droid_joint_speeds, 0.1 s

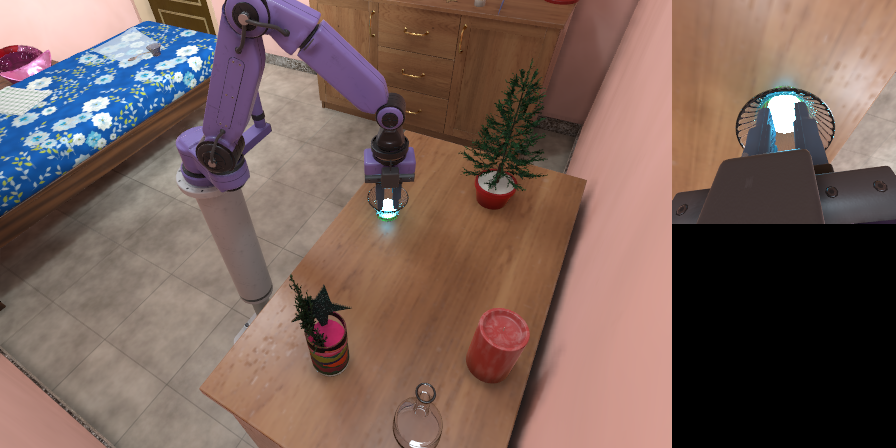R joints 19 -41 21 114 0 45 83, 437 88 47, 0 0 -100, -87 -50 0, 21. Camera 698 -471 654, -39 55 -74, 85 52 -7

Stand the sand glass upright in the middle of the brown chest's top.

[-0.03, 0.04, -0.22, -0.13, 0.00, 0.34, -0.01, 0.78]
